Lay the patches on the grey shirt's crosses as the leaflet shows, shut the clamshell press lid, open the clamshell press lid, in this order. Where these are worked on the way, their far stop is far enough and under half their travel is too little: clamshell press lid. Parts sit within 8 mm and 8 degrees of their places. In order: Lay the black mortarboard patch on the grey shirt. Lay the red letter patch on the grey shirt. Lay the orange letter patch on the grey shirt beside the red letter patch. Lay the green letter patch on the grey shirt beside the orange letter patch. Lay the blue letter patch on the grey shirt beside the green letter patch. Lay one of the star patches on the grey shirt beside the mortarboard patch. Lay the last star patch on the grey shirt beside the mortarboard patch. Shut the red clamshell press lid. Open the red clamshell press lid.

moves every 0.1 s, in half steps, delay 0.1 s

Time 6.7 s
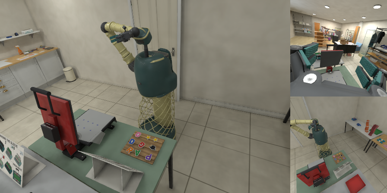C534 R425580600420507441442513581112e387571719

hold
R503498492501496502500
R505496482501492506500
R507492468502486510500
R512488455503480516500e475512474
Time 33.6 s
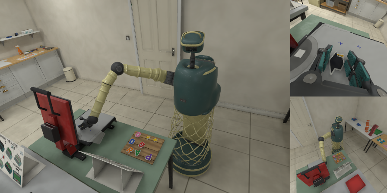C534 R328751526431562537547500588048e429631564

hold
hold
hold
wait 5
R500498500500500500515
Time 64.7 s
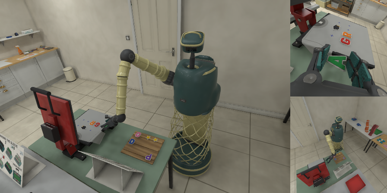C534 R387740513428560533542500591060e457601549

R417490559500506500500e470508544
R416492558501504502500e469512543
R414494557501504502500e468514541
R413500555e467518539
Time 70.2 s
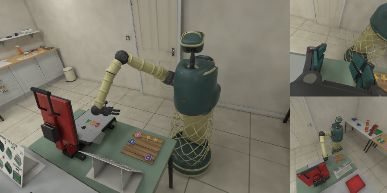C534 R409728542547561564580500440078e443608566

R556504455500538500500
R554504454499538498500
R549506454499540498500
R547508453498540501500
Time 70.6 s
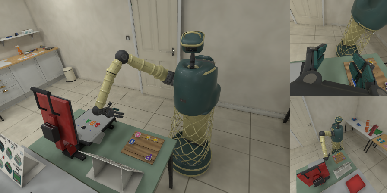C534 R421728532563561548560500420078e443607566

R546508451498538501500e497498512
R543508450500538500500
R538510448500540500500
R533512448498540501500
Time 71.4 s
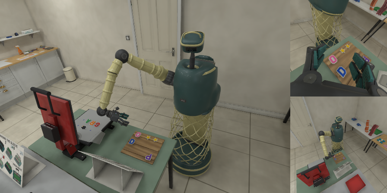C534 R438733511579561506507500400078e443607568

R521542455500540500500
R519560460498538501500
R515582465498536501500
R508590470500532500500
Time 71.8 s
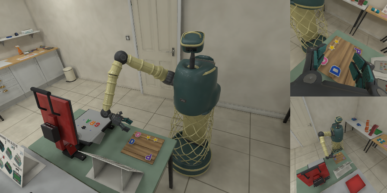C534 R442743501577561483478500402078e440610569

R502586479501524502500
R500570489499514503500
R502548495
R502528499
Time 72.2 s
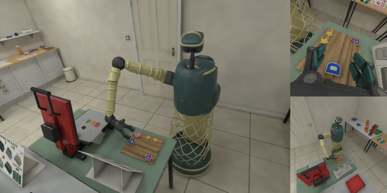C534 R443760496573561470462500408078e433622567

hold
hold
hold
hold
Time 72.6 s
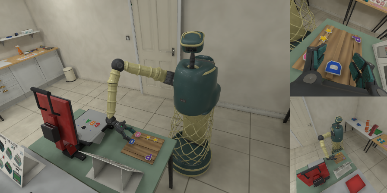C534 R443764496573562469461500408078e432624567

R500524500
R500548500500502500500
R500550500
R499540498500502500500
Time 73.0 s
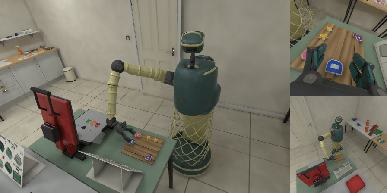C534 R443769496572562469461500408078e430629566

R501532497
R502526499
R502516499
hold
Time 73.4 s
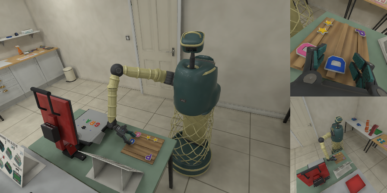C534 R443777496572562468460500408078e428635564

hold
R501498502500500500478
hold
hold
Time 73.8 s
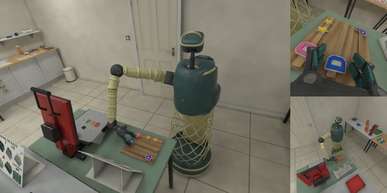C534 R443778496572562468460500408076e428636564

hold
hold
R502498499500500500495
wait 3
R499476498
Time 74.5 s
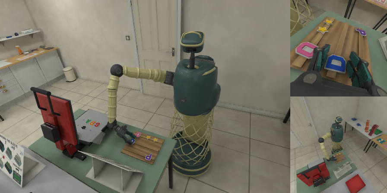C534 R443778496572561468460500408060e428635564

R495450498
R486426498501496502500
R475412498500490500500
R463408506502480499500
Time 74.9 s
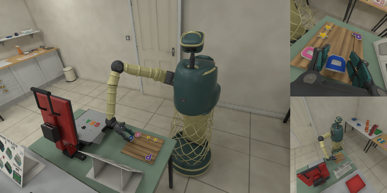C534 R441765496572562470462500408060e430628566

R457412517502470499500
R455422527502464499500
R455434536502462499500
R455446540499462498500
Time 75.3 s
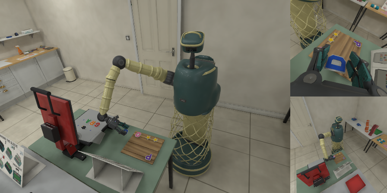C534 R431747500577562487483500401060e436618566

R456458544501462497500
R456466548502464499500
R459470549502462499500
R460472551502462499500
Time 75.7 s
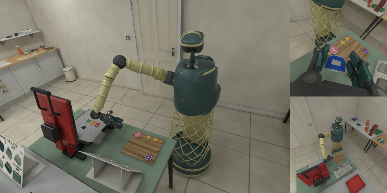C534 R421738510578562508510500401060e437617565

R455476551503462501500
R453480552502462499500
R453482552502462499500
R451484553500462500500
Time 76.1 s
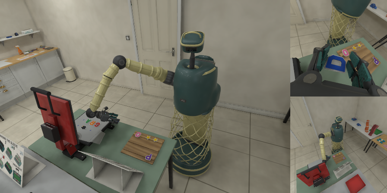C534 R411733522573562530538500407060e437617564

R451484551500462500500
R448486550503462501500
R447488548503462501500
R444488547502462499500
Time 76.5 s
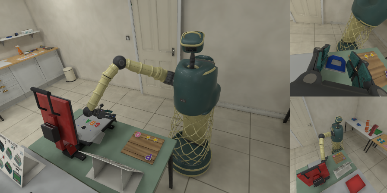C534 R400730533562562549562500421060e437618564

R442490546500462500500
R441492544501462502500e497504503
R440490542501462502500e497502503
R439492539501462502500e498502501
